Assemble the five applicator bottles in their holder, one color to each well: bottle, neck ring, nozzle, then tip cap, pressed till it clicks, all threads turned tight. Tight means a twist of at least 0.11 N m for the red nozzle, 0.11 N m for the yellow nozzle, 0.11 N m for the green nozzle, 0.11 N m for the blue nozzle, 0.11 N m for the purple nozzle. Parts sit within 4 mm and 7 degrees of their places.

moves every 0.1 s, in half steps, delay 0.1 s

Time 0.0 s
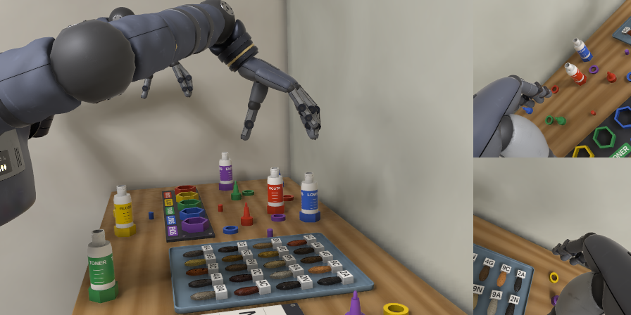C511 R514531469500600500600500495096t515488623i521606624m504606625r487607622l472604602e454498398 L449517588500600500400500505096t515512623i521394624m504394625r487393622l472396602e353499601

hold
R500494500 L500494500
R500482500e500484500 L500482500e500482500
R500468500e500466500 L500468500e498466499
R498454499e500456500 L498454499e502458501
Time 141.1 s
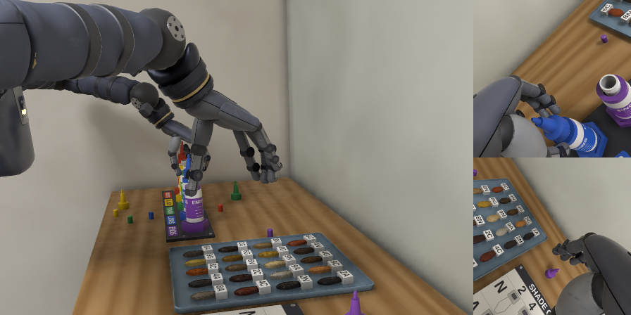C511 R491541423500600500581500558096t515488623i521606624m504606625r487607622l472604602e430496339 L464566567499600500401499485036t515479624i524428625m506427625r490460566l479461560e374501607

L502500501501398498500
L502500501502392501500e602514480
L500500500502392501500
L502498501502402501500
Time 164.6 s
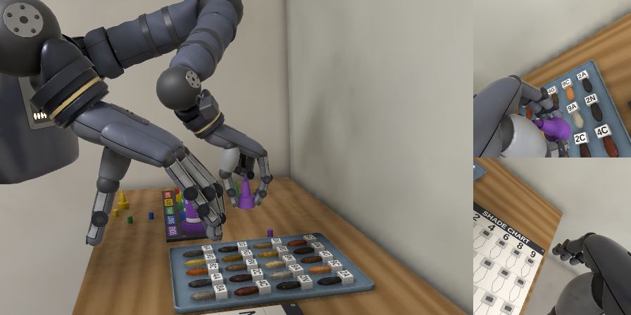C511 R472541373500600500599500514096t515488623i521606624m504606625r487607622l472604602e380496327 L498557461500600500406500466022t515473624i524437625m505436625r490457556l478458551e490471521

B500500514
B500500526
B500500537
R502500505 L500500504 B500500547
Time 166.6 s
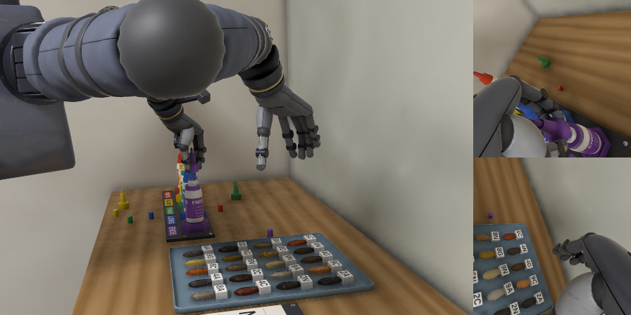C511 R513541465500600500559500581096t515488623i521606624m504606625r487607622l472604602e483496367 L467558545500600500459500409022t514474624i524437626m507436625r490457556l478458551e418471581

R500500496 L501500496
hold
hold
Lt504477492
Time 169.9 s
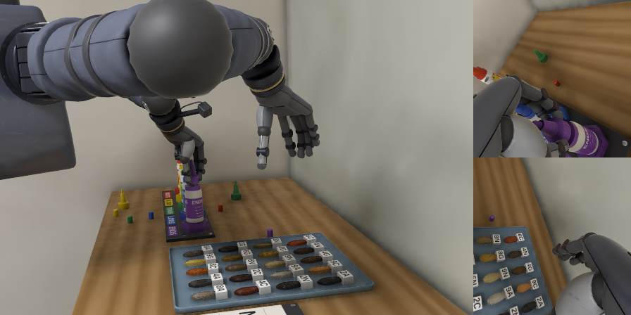C511 R513541466500600500558500581096t515488623i521606624m504606625r487607622l472604602e483496367 L468565545500600500455500411022t515475624i524438625m506437625r490457556l478458551e413506589

L497502501500590500500
L497504501500602500500
L497502501498604499500
L499502502498604499500
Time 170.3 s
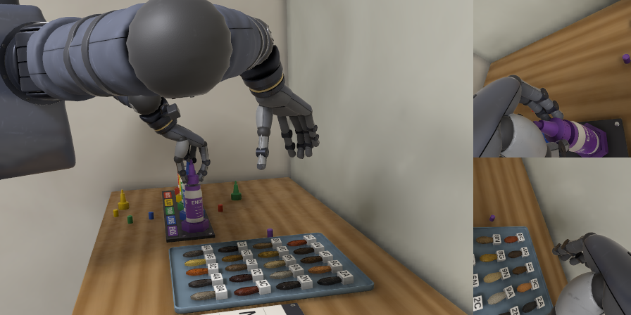C511 R513541466500600500558500581096t515488623i521606624m504606625r487607622l472604602e483496367 L468565545499600500408499460022t516474625i524438625m506437625r490457556l478458551e397501598

L499504502498602499500
Re500502500 L497504501498598499500e451460515
L497504501498590499500e481432504
L499504502498574499500
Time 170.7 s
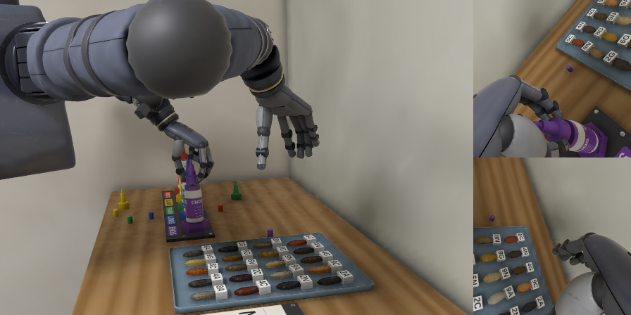C511 R513541466500600500558500581096t515488623i521606624m504606625r487607622l472604602e483496367 L467565544499600500405499531022t516474625i524438625m506437625r490457556l478458551e387492602

L500502504498562499500
L500502504500556500500
L500504504501558498500
L499504502500564500500
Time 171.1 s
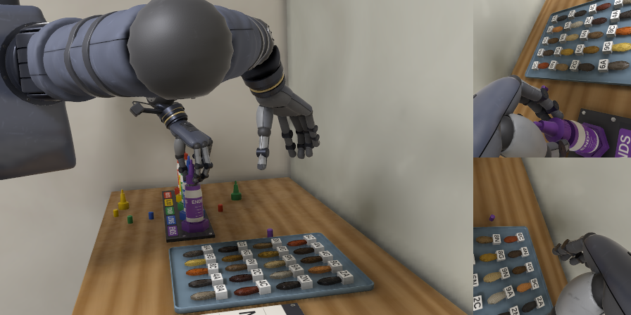C511 R513541466500600500558500581096t515488623i521606624m504606625r487607622l472604602e483496367 L468565545500600501427499568022t516474625i524438625m506437625r490457556l478458551e388489601

L499502502497568501500
L500504500497576501500
L500504500500590500500
L500504500500600500500e569528471
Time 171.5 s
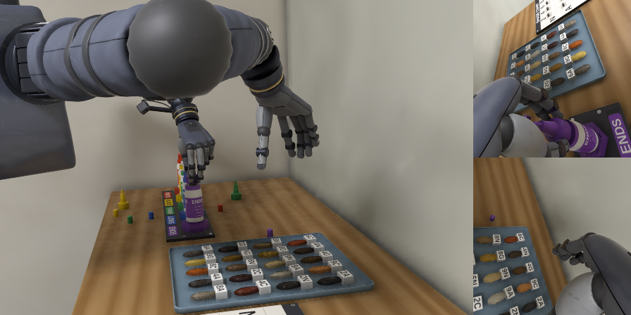C511 R513541466500600500558500581096t515488623i521606624m504606625r487607622l472604602e483496367 L467565545500600500475500597022t516474625i524438625m506437625r490457556l478458551e394500599

L502504501500604500500
L502504501500604500500e584508455
L502504501499604502500
L501502503501604503500
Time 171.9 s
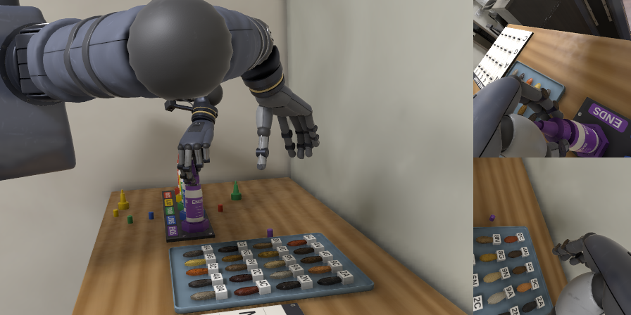C511 R513541466500600500558500581096t515488623i521606624m504606625r487607622l472604602e483497367 L467565545501600500549500587022t516474625i524438625m506437625r490457556l478458551e411502591

L499504502502604501500e570492446
L500504500502600501500
L502502501502590501500
L501502503500578500500e532488467
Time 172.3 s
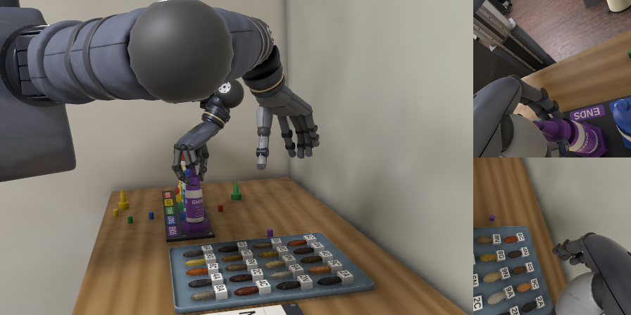C511 R513541466500600500558500581096t515488623i521606624m504606625r487607622l472604602e483497367 L467565545500600500594500533022t516474625i524438625m506437625r490457556l478458551e423501580

L501502503500560500500
L500502500502540501500
L500502500502520501500
hold
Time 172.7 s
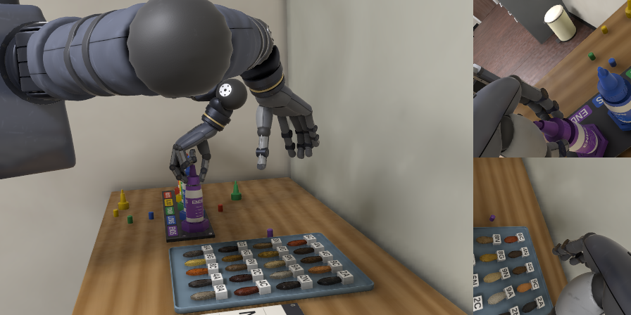C511 R513541466500600500558500581096t515488623i521606624m504606625r487607622l472604602e483496367 L467565545500600500600500502022t516474625i524438625m506437625r490457556l478458551e427499577

Lt501479494i498511496m500507498
L500502500
Lt500488497i499506498m500504499
L500504500t501499500i500501500m500501500
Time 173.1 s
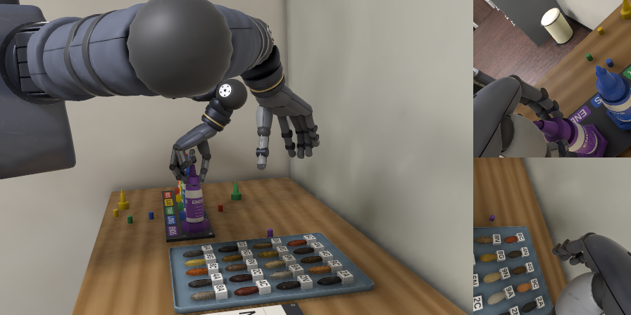C511 R513541466500600500558500581096t515488623i521606624m504606625r487607622l472604602e483496367 L467566545500600500600500501023t515475625i525437625m507436625r490457556l478458551e427499577

Lt501502500i500499500m500499499
Lt501503500i500498500m500498500
L502504501500496500500t500503500i500496500m500496500
L502500501500490500500t500506500i500491500m500493500r500501502l500501501
L500498500500468500500t500503500i499492500r500501504l500502504
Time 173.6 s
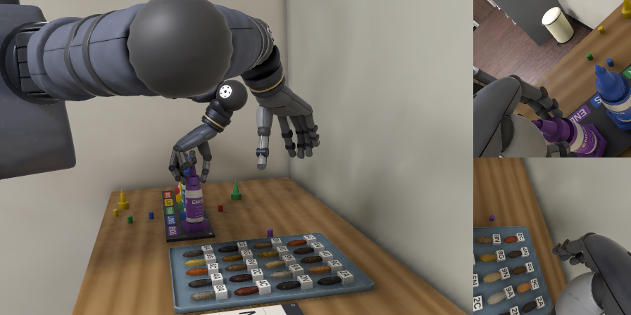C511 R513541466500600500558500581096t515488623i521606624m504606625r487607622l472604602e483496367 L468566545500600500600500505032t516479625i525432626m507431625r490458556l478458551e427500577

L498498499500432500500t500501500i499495500m500496500l501503504e478506524
L497498501500404500500r500501506l501501505
L499498502501394498500t500499500e446510550
L499500502498392499500r500501505l500500503e433506556
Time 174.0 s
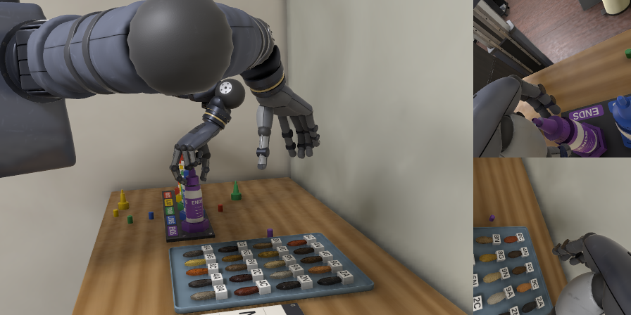C511 R513541466500600500558500581096t515488623i521606624m504606625r487607622l472604602e483496367 L467566545500600501578500562038t516480625i524427626m507427625r490459563l479461557e419502584

L500498500498392499500r500500502
L500498500500394500500r500500502l500500502e421498553
L498500499500394500500
L498498499499392497500e409484546
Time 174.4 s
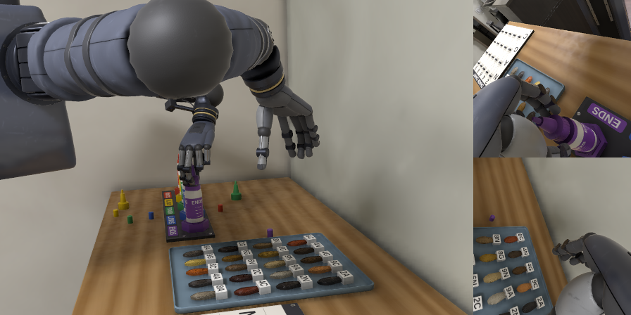C511 R513541466500600500558500581096t515488623i521606624m504606625r487607622l472604602e483497367 L468566545499600501510499599038t516480625i524427626m507427625r490459566l478461559e403502596

L498498499499392497500
L498498499499402497500e437462525
L498498499499422497500e458446514
L500498500501436498500
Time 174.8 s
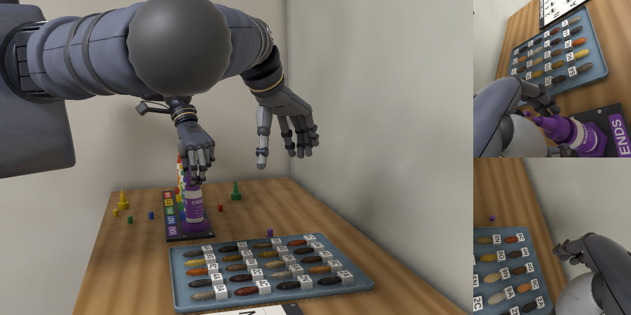C511 R513541466500600500558500581096t515488623i521606624m504606625r487607622l472604602e483496367 L467566545500600500443500582038t516480625i524427626m507427625r490459566l478461559e389494601

L501502498500440500500
L501500498500444500500e506436490
L498498499499448502500
L498498499499452502500
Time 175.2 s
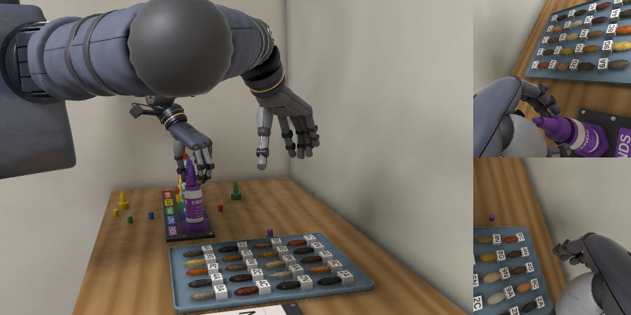C511 R513541466500600500558500581096t515488623i521606624m504606625r487607622l472604602e483496367 L467566545500600500415499552038t516480625i524427626m507427625r490459566l478461559e389482600

L500500500500452500500
L500500500500442500500
L500500500500426500500e509542504
L502500501501414498500
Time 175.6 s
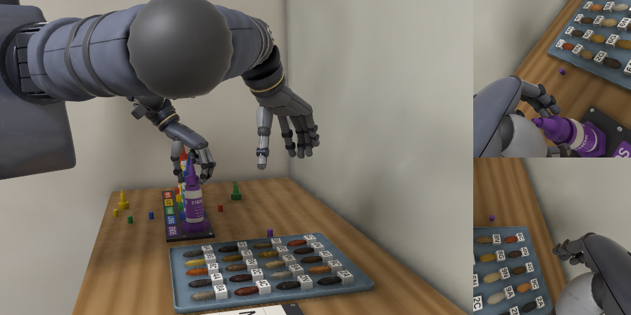C511 R513541466500600500558500581096t515488623i521606624m504606625r487607622l472604602e483496367 L467566545499600500401499511038t516480625i524427626m507427625r490459566l478461559e389488601

L504498500501404498500e553534484
L503500499500396500500
L502500501502392501500e588530461
L500500500502394501500
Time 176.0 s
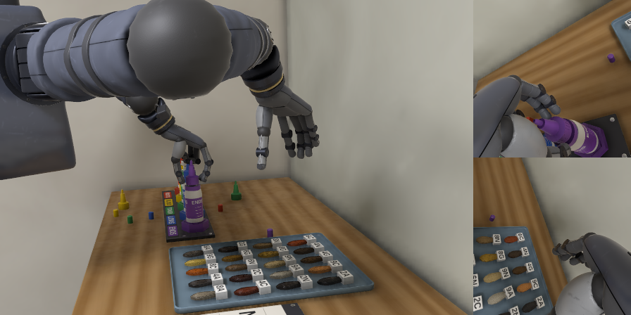C511 R513541466500600500558500581096t515488623i521606624m504606625r487607622l472604602e483496367 L468566545500600499419500441038t516480625i524427626m507427625r490459566l478461559e403495595

L500500500502404501500e579526451
L498502499501416503500e567508453
Re500502500 L498500499501432503500e555484459
L501500498502452501500e541470467
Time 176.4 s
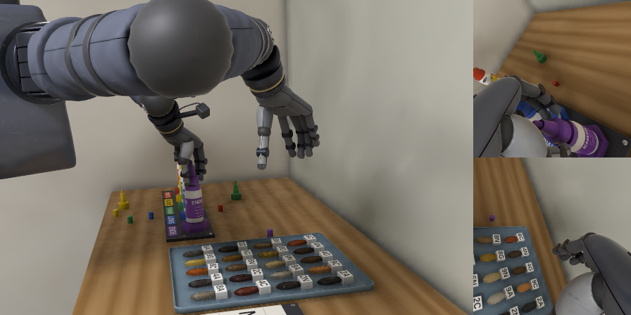C511 R513541466500600500558500581096t515488623i521606624m504606625r487607622l472604602e483496367 L467566545500600500469500405038t516480625i524427626m507427625r490459566l478461559e417497586

L500500500500474500500
hold
hold
hold
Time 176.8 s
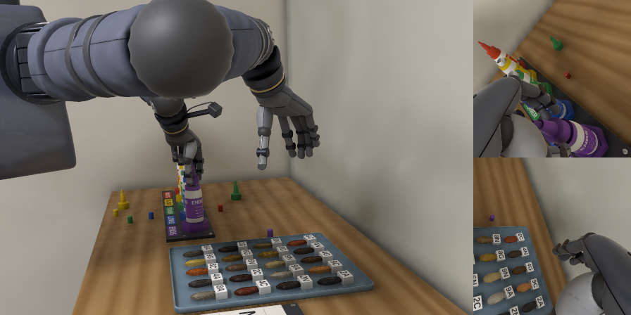C511 R513541466500600500558500581096t515488623i521606624m504606625r487607622l472604602e483496367 L467566545500600500480500402038t516480625i524427626m507427625r490459566l478461559e420495584

Lt499495500i500505500m500504500
Lt499494500m500505500
Lt500494500i500506500m500505500
Lt500494500i500506500m500505500
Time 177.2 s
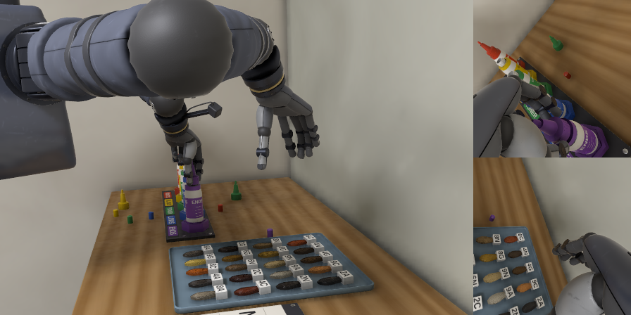C511 R513541466500600500558500581096t515488623i521606624m504606625r487607622l472604602e483496367 L468566545500600500480500402028t515475625i524432626m507432625r490459566l478461559e420495584

Lt500499500i500506500m500505500
Lt500498500i500501500m500501500
Lt501490497i499503498m500502498r500500499l501500499
Lt502481495i499506498m499505498r500500497l501500497
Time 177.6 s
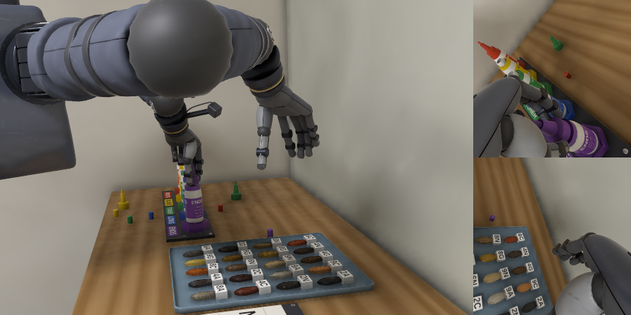C511 R513541466500600500558500581096t515488623i521606624m504606625r487607622l472604602e483496367 L467566545500600500480500402026t515475625i524434626m507433625r490459566l478461559e420495584

L500500500500506500500t502478493i499509497m499508497
L500500500500544500500i499510497m499509497r500500497l501500497e478478517
L500500500500586500500t501481494i498511497m500510496r500500497l501500498
L497500501500604500500l500500498e429466550
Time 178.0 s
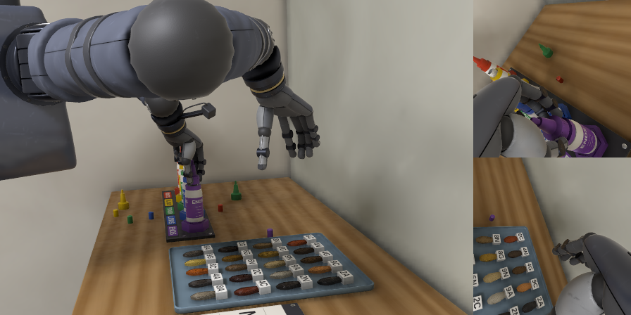C511 R514541466500600500558500581096t515488623i521606624m504606625r487607622l472604602e483497367 L468566545500600500450500413023t515472624i524434625m506433625r490460562l479461556e415492588

L497500501500608500500r500500497l500500498
L499500502500610500500e410472549
L499500502498608499500r500499497l500499498
L500500500498606499500e428464526
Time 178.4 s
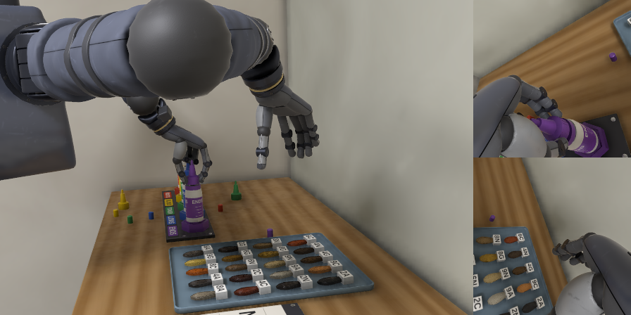C511 R513541466500600500558500581096t515488623i521606624m504606625r487607622l472604602e483496367 L467566545499600500403499475023t515472624i523434625m506433625r490460559l479460553e397486597

L498502499498602499500
L499500502498572499500i499510497m500509497r499499498l500499499
L503498503498538499500
L501500503500522500500
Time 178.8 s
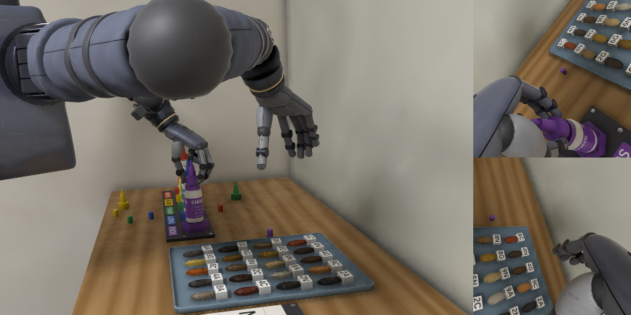C511 R513541466500600500558500581096t515488623i521606624m504606625r487607622l472604602e483497367 L467566545500600500404500529023t515472624i524435625m506433625r490458557l478459552e392477598

L500500500500518500500e511470487
L500500500500518500500
L500500500500518500500
L498500499500520500500
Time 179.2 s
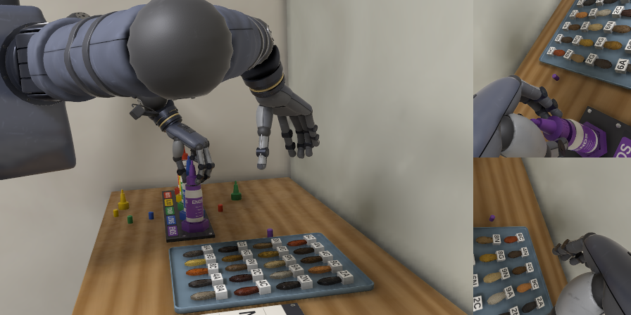C511 R513541466500600500558500581096t515488623i521606624m504606625r487607622l472604602e483497367 L467566545500600500409500542023t515472624i524435625m507433625r490458556l478459552e394471595

L499500502499518502500e524452471
L498500499499518502500e528456468
L501500498500518500500e519476479
L503500499501518498500
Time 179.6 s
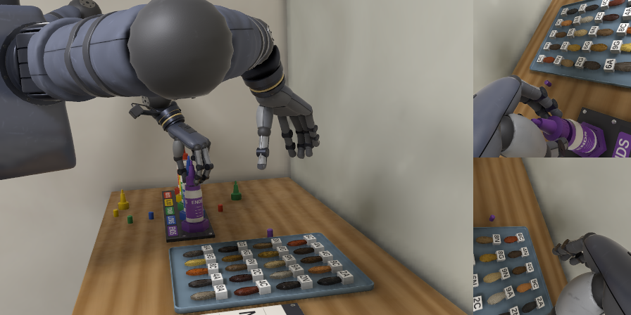C511 R513541466500600500558500581096t515488623i521606624m504606625r487607622l472604602e483496367 L467566545500600500416500554023t515472624i524435625m507433625r490458556l478459552e399463589

L502500501500524500500
L499500504500538500500e452614558
L498500506500550500500e464616544
L499500504500556500500
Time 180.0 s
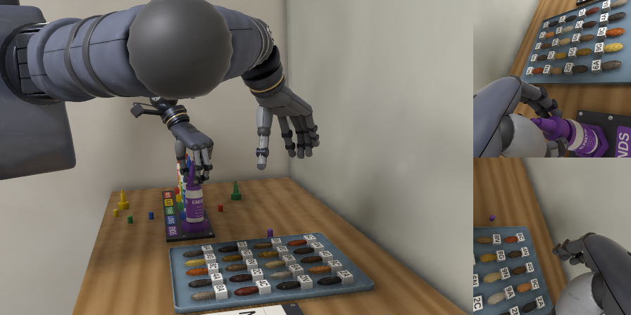C511 R513541466500600500558500581096t515488623i521606624m504606625r487607622l472604602e483496367 L467566545500600500433500574023t515472624i524435625m507433625r490458556l478459552e391483599

L500500500500568500500
L501502498500588500500
L500502500500604500500e563544477
L500502500500610500500
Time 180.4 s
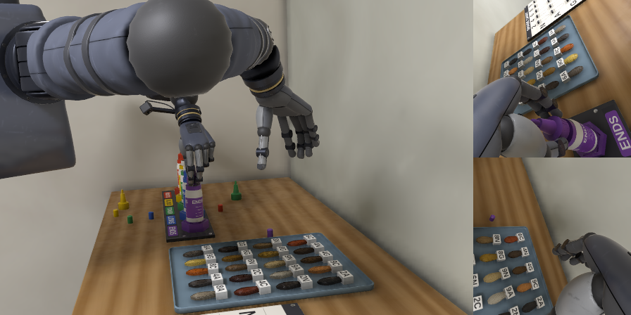C511 R513541466500600500558500581096t515488623i521606624m504606625r487607622l472604602e483496367 L467566545500600500488500599023t515472624i524435625m507433625r490458556l478459552e398497598

L500500500501610498500e581514456
L500500500503608499500
L500500500503610499500e582498444
L500502500502610501500
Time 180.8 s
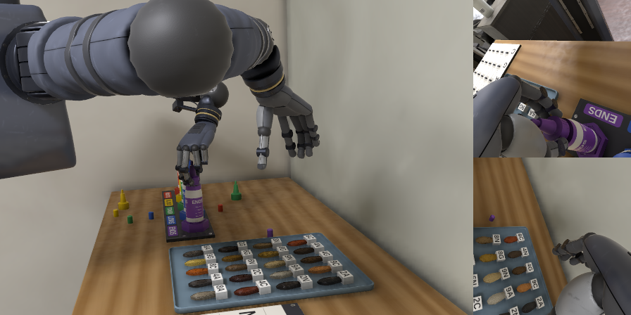C511 R513541466500600500558500581096t515488623i521606624m504606625r487607622l472604602e483497367 L467566545501600499563501578023t515472624i524435625m507433625r490458556l478459552e415499588

L499500502504604501500e562490445
L501500503504594500500
L499500502503578499500e535482466
L499500502503560499500
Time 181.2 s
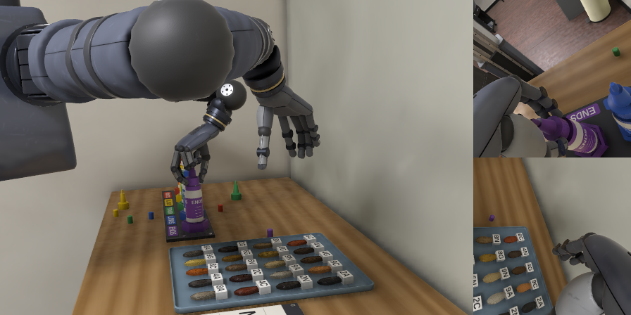C511 R513541466500600500558500581096t515488623i521606624m504606625r487607622l472604602e483497367 L467566545500600499598500520023t515472624i524435625m507433625r490458556l478459552e426498578

L499500502503540499500t500481494r500499499l500499499
L500502500502518501500
hold
hold
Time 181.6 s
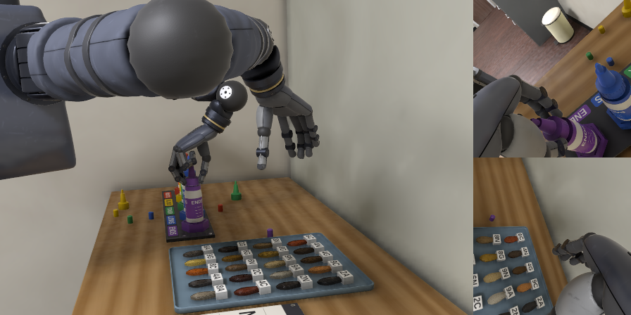C511 R513541466500600500558500581096t515488623i521606624m504606625r487607622l472604602e483496367 L467566545499600500600501502023t514472624i524435625m507433625r490457556l478458551e428497576

L499500502
hold
hold
L499500502
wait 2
Lt501485496i499508498m499508497
L500502500t500494499i500503499m500503499
Lt500501500i500499500m500499500
Lt500502500i500498500m500498500
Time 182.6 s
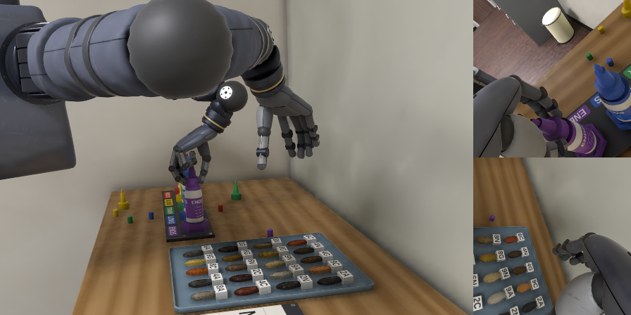C511 R513541466500600500558500581096t515488623i521606624m504606625r487607622l472604602e483496367 L467566545500600500600500502025t514474625i524434625m506433625r490457556l478458551e427497576

L499500502500494500500t500503500i500497500m500497500
L499500502500482500500t500503500i500496500m500496500
L500500500501448498500t501504500i500495500m500495500r500502503l500501501e481504521
L500500500501412498500m500498500r500502506l501503503
